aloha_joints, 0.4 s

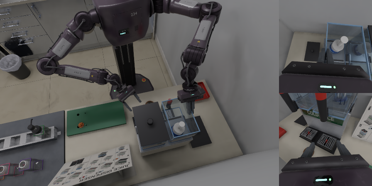R joints 47 64 -93 125 9 -43 -111, 473 -116 159, 74 31 -60, 38 -92 0, 74. L joints 101 31 -99 83 -59 -16 -49, 689 109 331, 61 -10 -79, -16 -99 0, 5. Torso joints 800. Base. Camera 856 -222 1068, -44 16 -88, 39 92 -2
[1.766, 0.540, -1.730, 1.450, -1.036, -0.274, -0.861, 0.05, 0.826, 1.114, -1.625, 2.188, 0.158, -0.756, -1.934, 0.67, 0.800, 0.000, 0.000, 0.000]

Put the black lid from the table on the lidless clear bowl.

[1.764, 0.543, -1.730, 1.452, -1.032, -0.273, -0.861, 0.19, 0.826, 1.115, -1.625, 2.189, 0.157, -0.756, -1.933, 0.67, 0.800, 0.000, 0.000, 0.000]
